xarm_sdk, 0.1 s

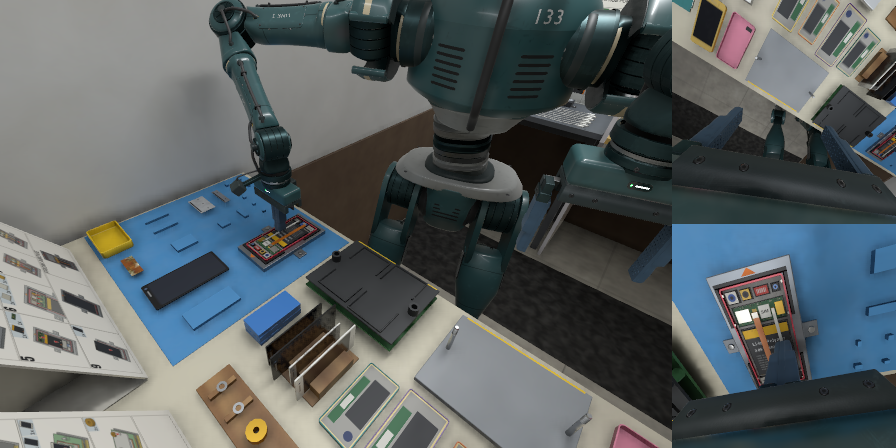R 245 -355 36, 0 0 -100, -35 -94 0, 0. L 387 157 271, 0 0 -100, 0 -100 0, 110. Base. Camera 763 -2 532, -73 -29 -62, -40 92 3
right.set_servo_cartesian([245.2, -355.1, 35.6, 179.8, 0.1, -20.4])
right.set_gripper_position(0)
left.set_servo_cartesian([386.6, 157.0, 271.4, -180.0, 0.0, 0.0])
left.set_gripper_position(850)
base.move(0.0, 0.0, 0.0)

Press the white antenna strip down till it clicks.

right.set_servo_cartesian([240.5, -367.5, 49.1, 179.8, 0.1, -20.5])
right.set_gripper_position(309)
left.set_servo_cartesian([385.8, 157.5, 272.0, -180.0, 0.0, 0.0])
base.move(-0.2, -0.1, 0.0)
